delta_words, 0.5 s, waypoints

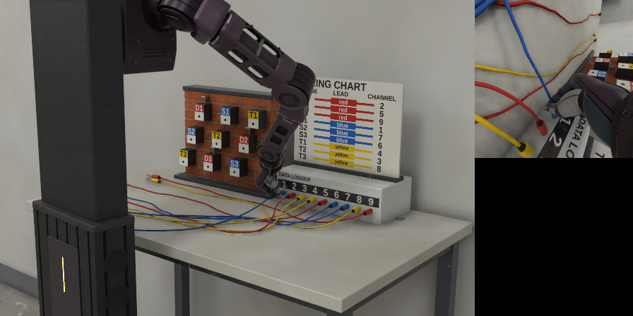R 115 526 1896, 56 75 36, -74 26 62, 0, tips 16 36 104, 15 43 106, 5 37 53, -8 35 47, -18 34 43. Base. Camera 561, 0 22 98, 100 0 0

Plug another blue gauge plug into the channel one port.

R left 1 up 1 near 2 tipaway 0 open 1t497499498i500501498m500499505r500500505l500500503 B500500500
